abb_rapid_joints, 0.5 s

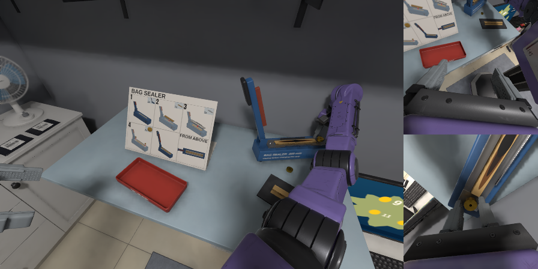R joints -13 72 -108 40 -19 135 148, 139 -850 940, -1 0 -100, 100 -4 -1, 33. L joints 116 48 82 98 129 83 -81, 449 47 1167, -22 -75 -62, -97 26 3, 94. Torso joints 723. Base. Camera 110 -60 1452, 54 -53 -65, -71 -71 0
T_ROB_R: MoveAbsJ [-13.2,71.7,-107.8,39.6,-19.3,135.0,147.9], vmax, fine, tool0;
T_ROB_R: g_MoveTo 33.2;
T_ROB_L: MoveAbsJ [116.0,47.9,82.4,98.5,128.7,82.9,-81.5], vmax, fine, tool0;
T_ROB_L: g_MoveTo 94.0;
Set_torso [723.2];
Set_base [0.0,0.0,0.0];

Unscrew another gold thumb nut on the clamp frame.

T_ROB_R: MoveAbsJ [-25.6,72.0,-105.0,41.1,-7.0,132.1,94.6], vmax, fine, tool0;
T_ROB_R: g_MoveTo 16.2;
T_ROB_L: MoveAbsJ [116.1,48.0,82.4,98.5,128.7,83.0,-81.5], vmax, fine, tool0;
